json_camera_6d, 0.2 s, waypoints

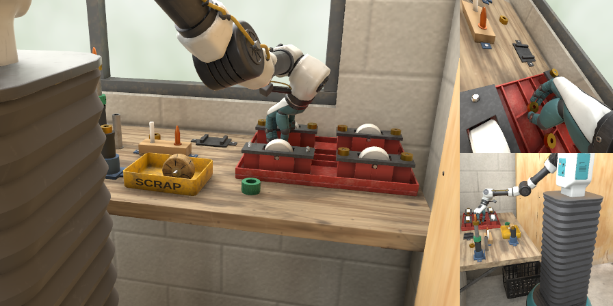R 123 -21 1149, -2 94 34, -38 -31 87, 20, tips 15 27 124, 24 62 125, 6 62 125, -10 40 65, -22 39 59. Base. Camera 406, 1 -94 -34
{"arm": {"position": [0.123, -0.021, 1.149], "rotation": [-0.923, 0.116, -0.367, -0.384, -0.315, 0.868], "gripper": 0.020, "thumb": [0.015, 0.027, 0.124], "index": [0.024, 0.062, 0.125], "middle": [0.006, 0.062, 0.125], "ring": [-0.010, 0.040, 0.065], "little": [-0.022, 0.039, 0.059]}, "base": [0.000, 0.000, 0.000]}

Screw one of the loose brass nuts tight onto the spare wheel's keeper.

{"arm": {"position": [0.123, -0.039, 1.143], "rotation": [-0.907, 0.127, -0.401, -0.420, -0.310, 0.853], "gripper": 0.004, "thumb": [0.016, 0.038, 0.122], "index": [0.023, 0.056, 0.124], "middle": [0.006, 0.058, 0.124], "ring": [-0.010, 0.040, 0.063], "little": [-0.020, 0.039, 0.057]}, "base": [0.000, 0.000, 0.000]}
